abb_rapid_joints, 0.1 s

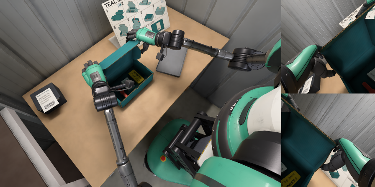R joints 22 31 -30 112 6 -46 33, 575 -110 985, 53 15 -84, 81 21 55, 61, tips 18 8 124, 21 84 125, 4 85 125, -12 85 122, -27 87 109. L joints 21 28 -23 109 22 -42 14, 585 116 984, 50 -21 -84, -79 30 -54, 60, tips 18 -9 124, 21 -84 125, 4 -84 125, -12 -85 122, -27 -87 109. Torso joints 316. Base. Camera 213 249 1504, 29 -32 -90, -75 -66 -1
T_ROB_R: MoveAbsJ [21.9,31.0,-29.8,112.2,6.2,-45.9,32.6], vmax, fine, tool0;
T_ROB_R: g_MoveTo 61.5;
T_ROB_R: Set_thumb [17.9,7.9,124.4];
T_ROB_R: Set_index [20.6,84.0,125.4];
T_ROB_R: Set_middle [4.1,84.8,125.4];
T_ROB_R: Set_ring [-12.4,85.0,121.5];
T_ROB_R: Set_little [-27.4,86.9,109.0];
T_ROB_L: MoveAbsJ [20.9,28.2,-23.2,108.5,21.6,-42.3,14.0], vmax, fine, tool0;
T_ROB_L: g_MoveTo 60.3;
T_ROB_L: Set_thumb [18.3,-9.0,124.4];
T_ROB_L: Set_index [21.0,-84.3,125.3];
T_ROB_L: Set_middle [3.9,-84.3,125.5];
T_ROB_L: Set_ring [-12.4,-84.6,121.5];
T_ROB_L: Set_little [-27.3,-86.8,109.2];
Set_torso [315.7];
Set_base [0.0,0.0,0.0];

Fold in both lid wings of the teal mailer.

T_ROB_R: MoveAbsJ [24.3,32.0,-31.8,111.1,11.9,-44.6,29.9], vmax, fine, tool0;
T_ROB_R: g_MoveTo 60.4;
T_ROB_R: Set_thumb [20.0,8.5,124.9];
T_ROB_R: Set_index [20.6,84.6,125.4];
T_ROB_R: Set_middle [4.0,85.5,125.4];
T_ROB_R: Set_ring [-12.4,84.8,121.5];
T_ROB_R: Set_little [-27.4,86.7,109.3];
T_ROB_L: MoveAbsJ [23.4,29.6,-25.7,107.4,27.4,-42.2,11.3], vmax, fine, tool0;
T_ROB_L: g_MoveTo 60.8;
T_ROB_L: Set_thumb [19.3,-9.0,124.4];
T_ROB_L: Set_index [20.9,-84.5,125.3];
T_ROB_L: Set_middle [3.9,-84.1,125.4];
T_ROB_L: Set_ring [-12.4,-85.3,121.6];
